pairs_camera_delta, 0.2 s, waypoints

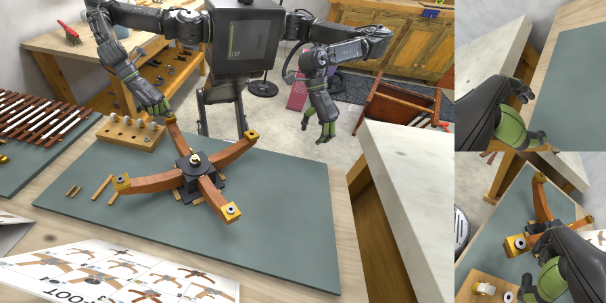R -252 -130 754, -10 68 72, 93 33 -17, 21, tips 17 23 106, 16 74 108, 6 43 74, -10 40 65, -22 39 59. L 280 -59 700, -7 69 72, -51 -64 57, 56, tips 15 -12 125, 24 -82 125, 7 -83 125, -10 -40 66, -21 -39 59. Base. Camera 1385, 7 -69 -72

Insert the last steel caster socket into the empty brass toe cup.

R: position x=-41 y=+19 z=+1 rotation rx=+0.6 ry=+0.5 rz=+1.7 grip=-1 thumb thumb_x=+0 thumb_y=+0 thumb_z=+0 index index_x=+1 index_y=-2 index_z=+0 middle middle_x=+0 middle_y=+1 middle_z=-1 ring ring_x=+0 ring_y=+0 ring_z=+1 little little_x=+0 little_y=+0 little_z=+0 | L: position x=+0 y=+0 z=+0 rotation rx=+0.0 ry=-0.1 rz=+0.0 grip=+1 thumb thumb_x=+0 thumb_y=+0 thumb_z=+0 index index_x=+0 index_y=-1 index_z=+0 middle middle_x=+0 middle_y=+0 middle_z=+0 ring ring_x=+0 ring_y=-1 ring_z=-1 little little_x=+0 little_y=+0 little_z=-1 | base forward=+0 left=+0 turn_left=+0.0
